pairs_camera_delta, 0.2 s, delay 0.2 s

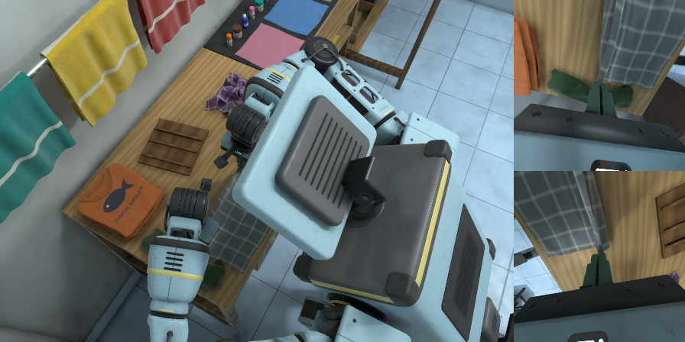R -38 -18 1058, -7 43 90, -88 -46 16, 2. L -152 158 963, -8 43 90, 86 49 -16, 2. Base. Camera 1811, -2 -48 -88

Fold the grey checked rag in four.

R: position x=+44 y=+26 z=-9 rotation rx=+0.9 ry=-1.4 rz=+1.4 grip=+2 | L: position x=+43 y=+25 z=-8 rotation rx=+0.8 ry=-1.3 rz=+0.6 grip=+2 | base forward=+0 left=+0 turn_left=+0.0
